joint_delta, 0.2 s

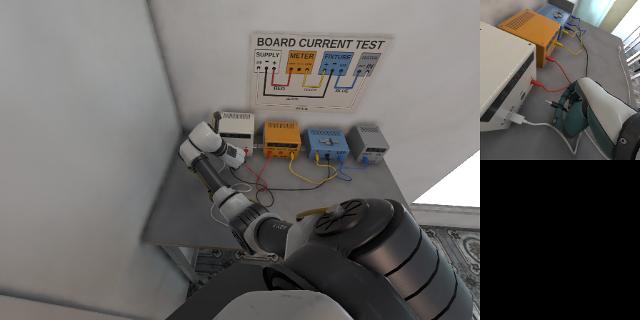R joints 27 5 74 -28 -109 134, 479 -376 62, 32 -11 -94, -72 -67 -16, 1, tips 19 34 106, 19 56 108, 7 45 63, -10 43 56, -22 41 51. Torso joints 435. Base. Head -40 49. Camera 52 -54 685, 50 -42 -75, -64 -77 0

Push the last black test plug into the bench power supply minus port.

R500503457509539520499t501504498i501496498m500500501r500500500l501499500 B500500500
